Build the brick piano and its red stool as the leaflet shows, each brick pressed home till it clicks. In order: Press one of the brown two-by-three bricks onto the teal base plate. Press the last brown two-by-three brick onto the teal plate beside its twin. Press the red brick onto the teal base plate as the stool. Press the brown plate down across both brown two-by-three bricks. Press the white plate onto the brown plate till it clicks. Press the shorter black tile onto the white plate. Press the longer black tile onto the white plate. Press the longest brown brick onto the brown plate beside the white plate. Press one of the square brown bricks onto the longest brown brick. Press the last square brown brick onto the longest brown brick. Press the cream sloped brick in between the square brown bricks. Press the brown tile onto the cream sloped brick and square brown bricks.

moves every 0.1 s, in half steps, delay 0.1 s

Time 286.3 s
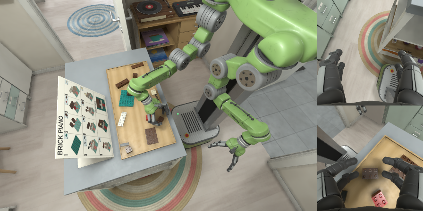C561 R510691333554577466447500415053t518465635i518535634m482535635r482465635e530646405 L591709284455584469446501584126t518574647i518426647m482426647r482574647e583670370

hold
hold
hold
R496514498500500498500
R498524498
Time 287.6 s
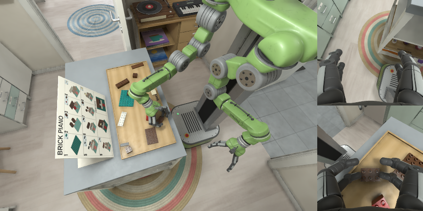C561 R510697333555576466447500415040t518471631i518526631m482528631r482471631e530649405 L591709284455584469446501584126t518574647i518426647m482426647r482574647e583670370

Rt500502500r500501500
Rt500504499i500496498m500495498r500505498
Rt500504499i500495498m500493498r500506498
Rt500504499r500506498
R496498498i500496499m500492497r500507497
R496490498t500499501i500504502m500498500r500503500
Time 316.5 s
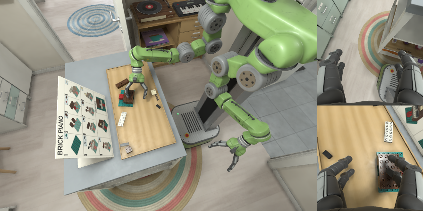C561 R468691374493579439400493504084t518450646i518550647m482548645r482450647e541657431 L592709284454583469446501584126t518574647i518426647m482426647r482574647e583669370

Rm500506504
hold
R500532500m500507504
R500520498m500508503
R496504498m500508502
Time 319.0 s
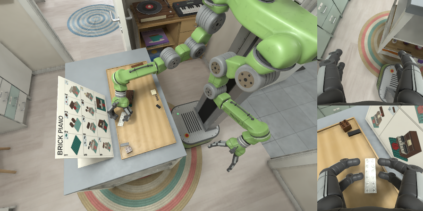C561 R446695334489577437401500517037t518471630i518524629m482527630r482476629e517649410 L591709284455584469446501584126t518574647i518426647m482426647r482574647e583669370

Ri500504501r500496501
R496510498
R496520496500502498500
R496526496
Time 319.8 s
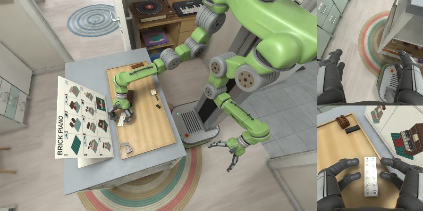C561 R446700334489577437402500518038t518474630i518527630m482527631r482473630e517651410 L591709284455584469446501584126t518574647i518426647m482426647r482574647e583669370

R494508499i500495500m500495500r500505500
Ri500497500m500497500r500503500
Rt500501500m500499500r500500499
Rt500503500r500500499
Rt500500501m500499499r500501499
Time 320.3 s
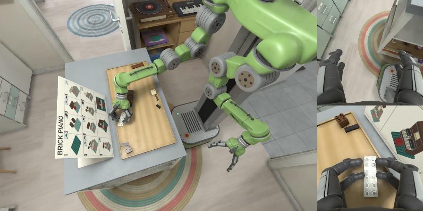C561 R446700334489577437402500518024t518479630i518518630m482520631r482479630e517651410 L591709284455584469446501584126t518574647i518426647m482426647r482574647e583669370

Rt500503498i500494497m500493496r500507497
Rt500508496i500487493m500485493r500515494
R496502498t500512493i500481489m500479488r500521489
R496496498t500509496i500487493m500479489
R496486496t500496504i500511506m500498500r500503500
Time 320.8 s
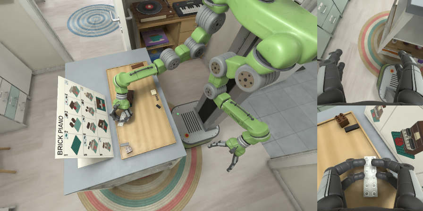C561 R446700334489577437402500518000t518488625i518504623m482520631r482479631e517651410 L591709284455584469446501584126t518574647i518426647m482426647r482574647e583669370

R496480496t500493505m500497500
R496480498t500494504r500504500
R494484499m500496499
R494490499r500505499
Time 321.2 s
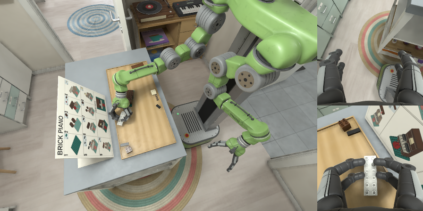C561 R446695334489577437402500518018t518482630i518517630m482520632r482480632e517649410 L591709284455584469446501584126t518574647i518426647m482426647r482574647e583669370

Rm500495498r500505498
hold
Rm500494497r500506497
hold
R494496503500498500500m500493497
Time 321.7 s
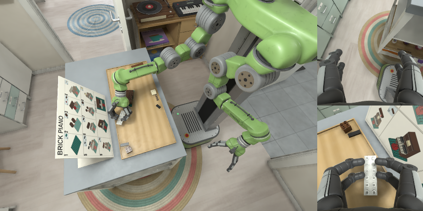C561 R446694334489577437402500518020t518482630i518518630m482521632r482480632e517649410 L591709284455584469446501584126t518574647i518426647m482426647r482574647e583669370

R495482509502498500500r500507496
R497476528504496500500
R498478557504492500500m500492496r500508496
R498486579506490497500r500508496
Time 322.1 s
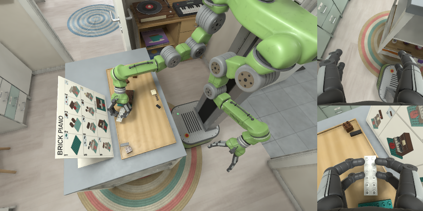C561 R447688341491578438401500514020t518482630i518518630m482521632r482480632e518647414 L591709284455584469446501584126t518574647i518426647m482426647r482574647e583669370

R499494591508490497500m500491496
R499500591508490499500r500509495
R499504587506490499500m500490495
R498508577506492497500r500510495
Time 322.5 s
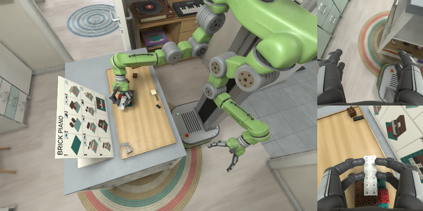C561 R448687361495581441400499507020t518482630i518518630m482521632r482480631e520647422 L591709284455584469446501584126t518574647i518426647m482426647r482574647e583669370

R497510565506494497500m500489495
R497514547504494500500m500489494
R497518526r500511494
R495518513m500488493
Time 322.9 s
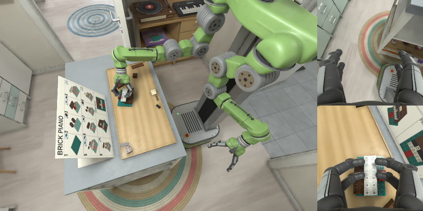C561 R448689372498582443400500504020t518482630i518518630m482520631r482480631e521647426 L591709284455584469446501584126t518574647i518426647m482426647r482574647e583669370

R496512502502500498500r500512494
R496506498
Rm500487493
Rr500513493
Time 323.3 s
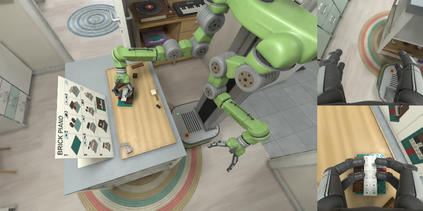C561 R448690372498583444400500504020t518482630i518518630m482520631r482479631e520647426 L591709284455584469446501584126t518574647i518426647m482426647r482574647e583669370

Rr500514493
R496506498m500486493
R496510496
R496512496r500515492
R496512498m500485492
R496510498r500516492
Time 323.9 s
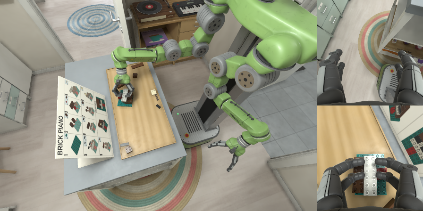C561 R448691372498583444400500504020t518482630i518518630m482520631r482479631e520648426 L591709284455584469446501584126t518574647i518426647m482426647r482574647e583669370

R494510499m500484492
R494510499
R496512498r500517491
R496514498m500483491
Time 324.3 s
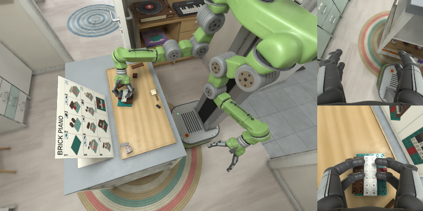C561 R448692372498583444400500504020t518482630i518518630m482520631r482479631e520648426 L591709284454584469446501584126t518574647i518426647m482426647r482574647e583669370

R496514498500500500500r500518491
hold
Rm500482491
Rr500519490
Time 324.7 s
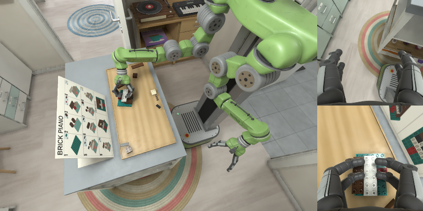C561 R448692372498583444400500504020t518482630i518518630m482520631r482479631e520648426 L591709284454584469446501584126t518574647i518426647m482426647r482574647e583669370

Rm500481491
Rt500494500i500507500m500488492r500513491
R496510500t500488501i500512501m500494494r500506493
R496508500t500485504i500517505m500501500r500500499
R496504498t500488505i500513506m500504504r500497504
R496502498m500508507r500494506
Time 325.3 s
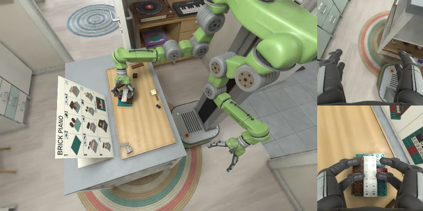C561 R448692372498583444400500504050t518467634i518533635m482522631r482478630e521648426 L591709284455584469446501584126t518574647i518426647m482426647r482574647e583669370

R496502498m500511506r500489506
R496500498m500511504r500488504
R496498500i500501500m500508501r500489502
R496494500t500499502i500502502m500507502r500491503
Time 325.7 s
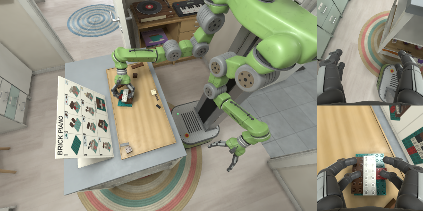C561 R448691372498583444400500504056t518464636i518536636m482534637r482466636e521648426 L591709284455584469446501584126t518574647i518426647m482426647r482574647e583669370

R494488501r500496502
R490484499t500497504i500504505m500505505r500496505
R486482499t500493509i500507509m500508509r500493509
R472488503
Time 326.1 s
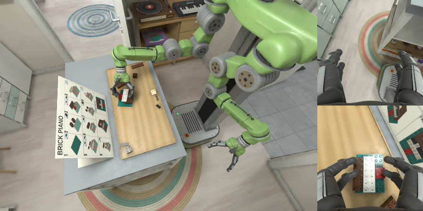C561 R447687373498583444400500504065t518460641i518542642m482542642r482458642e519646426 L591709284455584469446501584126t518574647i518426647m482426647r482574647e583669370

R452492507r500497504
R447498510
R452504507t500499500
R468508503
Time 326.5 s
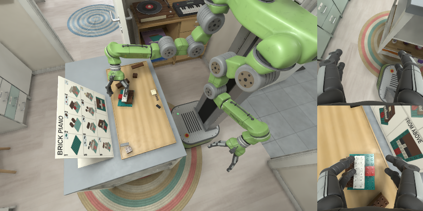C561 R438685375498583444400501504072t518456646i518545647m482545647r482455646e511642426 L591709284455584469446501584126t518574647i518426647m482426647r482574647e583669370

Rt500499500
hold
hold
hold
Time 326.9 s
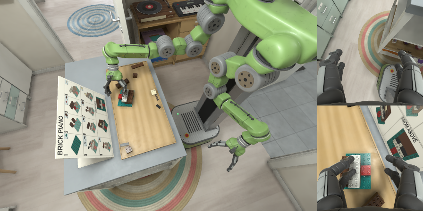C561 R437686375498583444400500504073t518455646i518545647m482545647r482455646e510641426 L591709284454584469446501584126t518574647i518426647m482426647r482574647e583669370

R496510498
R496516498
R496518498
R496520498
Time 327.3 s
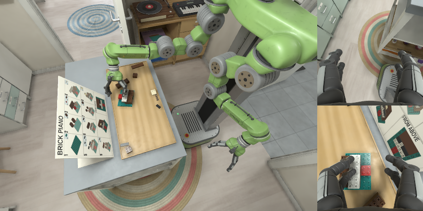C561 R437688375498583444400500504073t518455646i518545647m482545647r482455646e510642426 L591709284455584469446501584126t518574647i518426647m482426647r482574647e583669370

R496520498
R496524498
R494530499r500500501
R494536499
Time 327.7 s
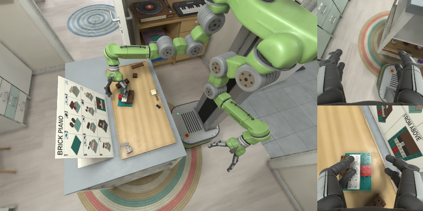C561 R437688375498582443400500504073t518455646i518545647m482545647r482455645e510642426 L591709284454583469446501584126t518574647i518426647m482426647r482574647e583669370

R496540498r500500502
R496546498500500502500
R496550498r500501503
R496550498
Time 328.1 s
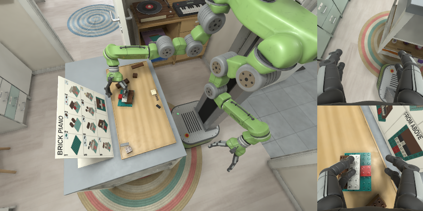C561 R437689375499582443400501504073t518455646i518545647m482545647r482454645e509642426 L592709284454583469446501584126t518574647i518426647m482426647r482574647e583669370

Rr500501504
R498550498r500502504
hold
Rr500502505
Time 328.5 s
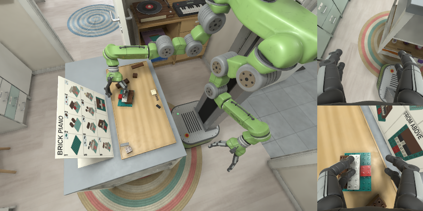C561 R437689375500582443400502504073t518455646i518545647m482545647r482454645e508642425 L592709284454583469446501584126t518574647i518426647m482426647r482574647e583669370

R498548498
R498536498
R498524498
R496508496
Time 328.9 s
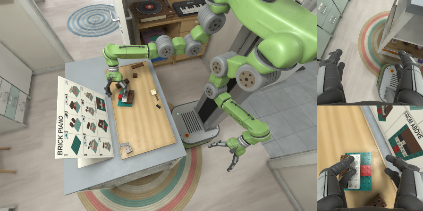C561 R437688375500582443400503504073t518455646i518545647m482545647r482456648e508641426 L591709284454584469446501584126t518574647i518426647m482426647r482574647e583669370

R496492496
R496478496
R502468496t500504496i500497497m500498498r500495498e529502505
R527476491498490502500t500508491i500492490m500492491r500500497e539508504
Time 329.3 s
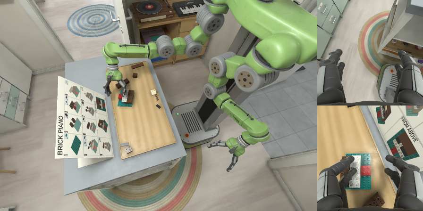C561 R438684375498582443400500504071t518456645i518544646m482545647r482455649e511641426 L591709284455584469446501584126t518574647i518426647m482426647r482574647e583669370

R554488482498480500500t500511487i500488485m500488485r500503495
R574500476498472500500t500511488i500489487m500489486r500508490
R590510473496466498500t500508493i500490493m500490492r500512485
R596514472496464498500i500490498m500490497r500511487
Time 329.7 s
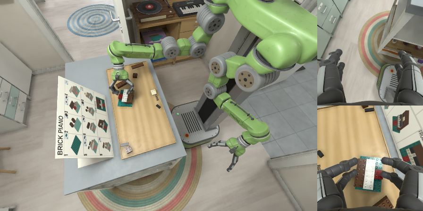C561 R454682370508581442401499485043t518470631i518529631m482530631r482464639e520644425 L591709284455584469446501584126t518574647i518426647m482426647r482574647e583669370

R596514472496464498500i500494499m500494499r500510492
R596516472496464496500t500502500i500495500m500495500r500510497e561522502 Le491496491
R596516472495462494500t500504500i500498500r500506499e556530500 Le491494491
R596516472497462494500t500506500m500498500r500505500e554526500 Le491494491
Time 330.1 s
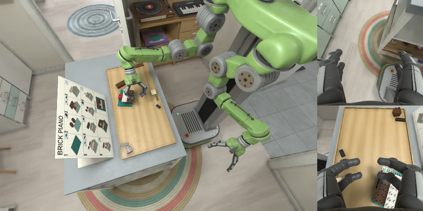C561 R477684365524580444409499460033t518473631i518522631m482523631r482475631e530649425 L591709284455584469446501584126t518574647i518426647m482426647r482574647e583668370

R596516472498462496500t500501499i500495498m500495498r500507498
R594520472496464496500t500501500i500499500m500499500r500502500
R590522475495464494500t500501499i500496499m500496499r500504499
R574530478497468494500t500502500i500502501m500502501r500498501
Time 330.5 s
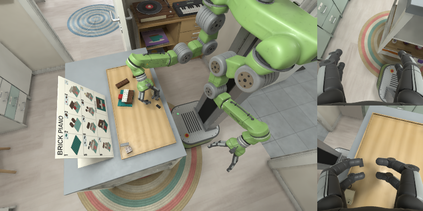C561 R496687360537578450420499440028t518476631i518520630m482520630r482480630e537651424 L591709284455584469446501584126t518574647i518426647m482426647r482574647e583668370

R555538484500474496500
R529538491500484496500
R508534495500492498500r500499500
R498522498
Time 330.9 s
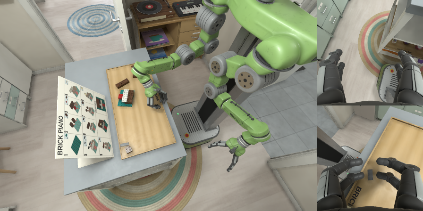C561 R507693358546577456431500428028t518477630i518521631m482522631r482478631e541653423 L591709284455584469446501584126t518574647i518426647m482426647r482574647e583668370

R496510498
hold
hold
R498514498500498498500
R498524498
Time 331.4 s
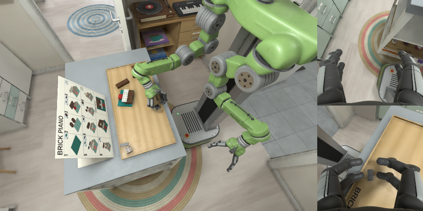C561 R507695358547577456432500427028t518478630i518522631m482522631r482478631e540654423 L591709284454584469446501584126t518574647i518426647m482426647r482574647e583668370

R498526498
R498522498t500503500i500497500m500497500r500503500
R498518498t500509500i500491500m500492500r500508500
R496514498t500502500i500498499m500498499r500502499
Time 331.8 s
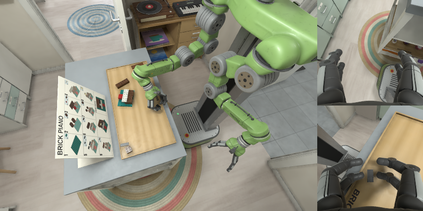C561 R507699357547576456432500427027t518478630i518521631m482522631r482479631e541656423 L591709284455584469446501584126t518574647i518426647m482426647r482574647e583668370

Rt500506497i500491495m500491495r500509495
Rt500501500i500496500m500496500r500504500
Rt500502501
Rt500502502i500498503m500501503r500499503
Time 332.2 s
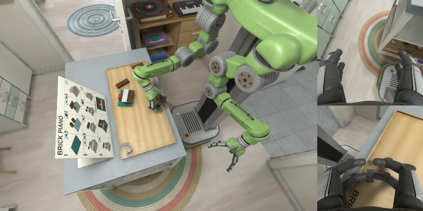C561 R507700357547576456432500427012t518485629i518513629m482514629r482487629e541657423 L591709284455584469446501584126t518574647i518426647m482426647r482574647e583668370

Rt500504501i500498501m500503501r500497501
Rt500502499i500496498m500496498r500504498
Rt500507495i500487492m500486492r500514492
Rt500500499i500499500m500498500r500501500
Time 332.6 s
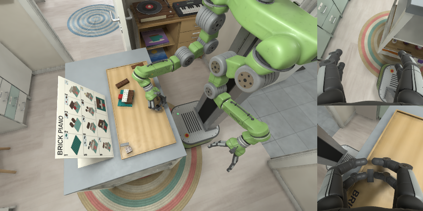C561 R507700357547577456432500427005t518488630i518510630m482513630r482487630e541657423 L591709284455584469446501584126t518574647i518426647m482426647r482574647e583668370

R496498498t500504498i500495497m500492496r500508496
R496490498t500504499i500496498m500491495r500510495
R498484498t500507496i500490493m500486491r500514491
R498478498t500497503i500506504m500498501r500502501
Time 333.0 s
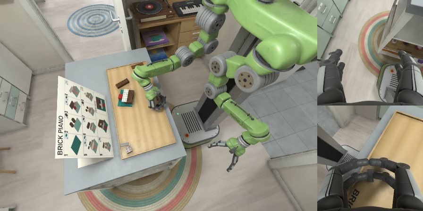C561 R507698357547577456432500427000t518492628i518504627m482513630r482487630e541655423 L591709284455584469446501584126t518574647i518426647m482426647r482574647e583668370

R496482498t500497503i500507504m500497501r500503501
R496486498
R496494498m500497499
Rm500496498r500504498
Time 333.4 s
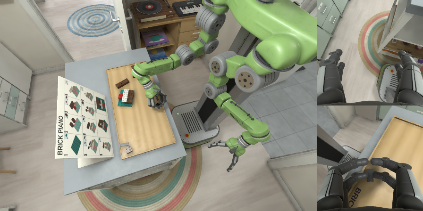C561 R507694357547577456432500427004t518490631i518510630m482513632r482487632e541653423 L591709284455584469446501584126t518574647i518426647m482426647r482574647e583668370

hold
hold
R481502506500506500500m500495498
R461500514500514500500m500495497r500505497
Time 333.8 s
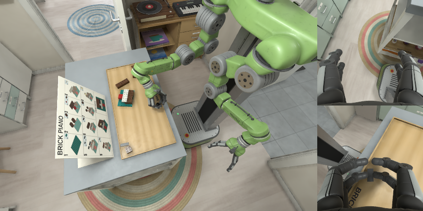C561 R507693358547577456432500427006t518489631i518511631m482513632r482487632e540653423 L591709284455584469446501584126t518574647i518426647m482426647r482574647e583668370

R442496520502524502500
R426494526502532502500
R421492528502536504500m500494497r500506497
R419492531504536504500m500494496r500506496
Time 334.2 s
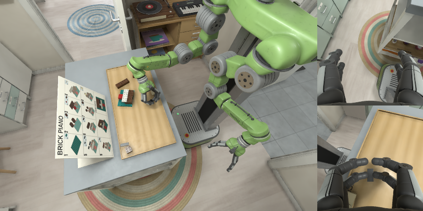C561 R492691364535578448417500445006t518489631i518511631m482513632r482487632e537652425 L591709284455584469446501584126t518574647i518426647m482426647r482574647e583668370

R419492531504536502500
R417494529504538502500m500493496r500507496
R417494531504538504500m500493496r500507496
R417494531504538504500r500508495
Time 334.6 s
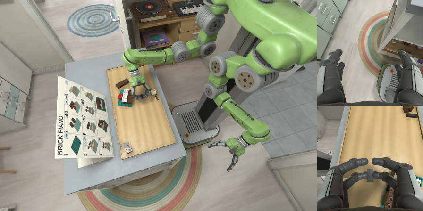C561 R474689371518580443405501470006t518489631i518511631m482513631r482487632e532651427 L591709284454584469446501584126t518574647i518426647m482426647r482574647e583668370

R419494531504538502500m500492496
R421496530506536501500m500492495
R430498525504530502500
R442504520504526502500m500491495r500509495
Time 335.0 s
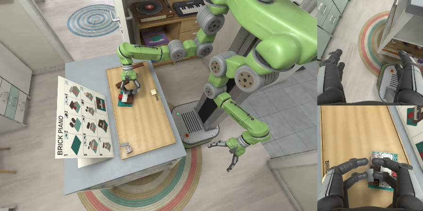C561 R457687377503582442400501496006t518489631i518511631m482513631r482487631e526650429 L591709284454584469446501584126t518574647i518426647m482426647r482574647e583668370

R457512514502518502500
R473514509
R486512501500504500500m500490494r500510494
hold
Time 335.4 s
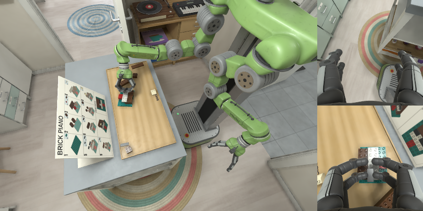C561 R451688380498582443400501504006t518489631i518511631m482513631r482487631e524650429 L591709284455584469446501584126t518574647i518426647m482426647r482574647e583668370

hold
Rm500489494r500511494
hold
R496506498502498500500r500511494
R496508498m500488493r500512493
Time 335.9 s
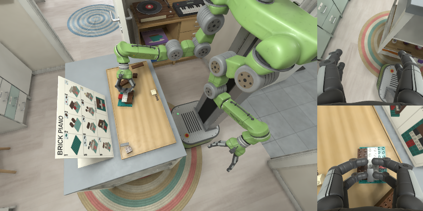C561 R451688380498583444400500504006t518489631i518511631m482513631r482487631e524650429 L591709284455584469446501584126t518574647i518426647m482426647r482574647e583668370

R496508496
R496508496
R496508498500500502500m500487493
R496510500r500513493
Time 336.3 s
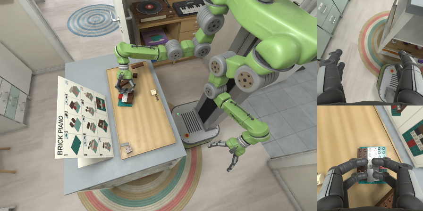C561 R451689380498583444400500504006t518489631i518511631m482513631r482487631e524651429 L591709284455584469446501584126t518574647i518426647m482426647r482574647e583668370

R496512498m500487492r500513492
R496512498
R496512498m500486492r500514492
R496516498
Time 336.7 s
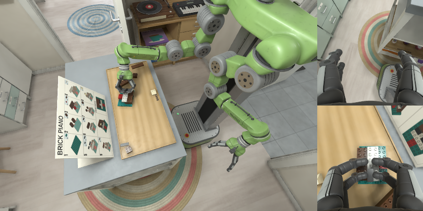C561 R451690380497583444400499504006t518489631i518511631m482513631r482487631e524651429 L591709284454584469446501584126t518574647i518426647m482426647r482574647e583668370

R496516498r500514491
R496516498m500485492r500515491
R496512498
R496514498m500485491
Rm500484491r500516491
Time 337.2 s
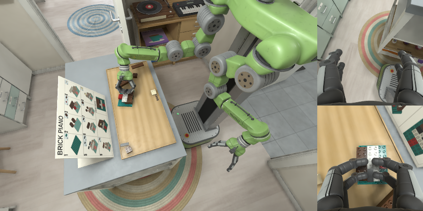C561 R451691380497583444400499504006t518489631i518511631m482513631r482487631e524652429 L591709284454584469446501584126t518574647i518426647m482426647r482574647e583668370

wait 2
R496510498t500494500i500506500m500490492r500510492
R496508498t500488501i500512500m500496493r500504493
R496506498t500484500i500516500m500504494r500496494
R496502500t500483501i500518502m500512498r500488498
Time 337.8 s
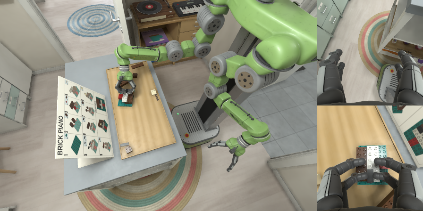C561 R451692379498583444400500504027t518478632i518521631m482514627r482486627e524652429 L591709284455584469446501584126t518574647i518426647m482426647r482574647e583668370

Rt500488501m500516502r500484502
R496500498t500493502i500508502m500516506r500484506
R496498498t500498501m500511506r500489506
R496492498
